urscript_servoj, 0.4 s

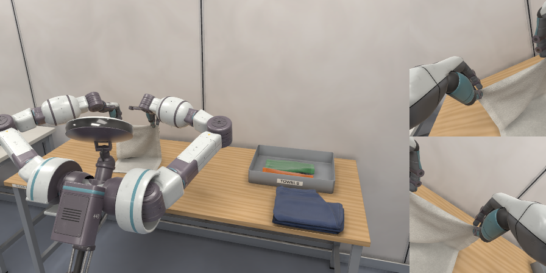R joints 143 24 -88 98 56 -74 73, 854 97 1055, 27 10 -96, 95 12 28, 2, tips 22 48 152, 30 70 154, 6 70 154. L joints -21 117 72 110 64 -61 63, 828 320 1057, 29 -4 -96, -95 -12 -28, 0, tips 23 -49 151, 30 -70 154, 6 -70 154. Torso joints 254. Base. Camera -904 -743 1799, 88 27 -40, 28 -96 -2
servoj([2.4882, 0.4195, -1.5360, 1.7100, 0.9808, -1.2845, 1.2822]) # right
rq_move(252) # right
set_thumb([0.022, 0.048, 0.152]) # right
set_index([0.030, 0.070, 0.154]) # right
set_middle([0.006, 0.070, 0.154]) # right
servoj([-0.3583, 2.0359, 1.2593, 1.9199, 1.1156, -1.0707, 1.0915]) # left
rq_move(254) # left
set_thumb([0.023, -0.049, 0.151]) # left
set_index([0.030, -0.070, 0.154]) # left
set_middle([0.006, -0.070, 0.154]) # left
set_torso([0.254])
set_base([0.000, 0.000, 0.0000])

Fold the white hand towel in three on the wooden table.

servoj([2.5252, 0.4275, -1.5322, 1.7249, 0.9806, -1.2861, 1.2932]) # right
rq_move(255) # right
set_thumb([0.022, 0.056, 0.149]) # right
set_index([0.030, 0.063, 0.151]) # right
set_middle([0.006, 0.067, 0.152]) # right
servoj([-0.3227, 2.0338, 1.2706, 1.9270, 1.1180, -1.0891, 1.0847]) # left
rq_move(255) # left
set_thumb([0.023, -0.058, 0.149]) # left
set_index([0.030, -0.062, 0.151]) # left
set_middle([0.006, -0.066, 0.152]) # left
set_torso([0.252])
set_base([0.000, 0.000, 0.0001])
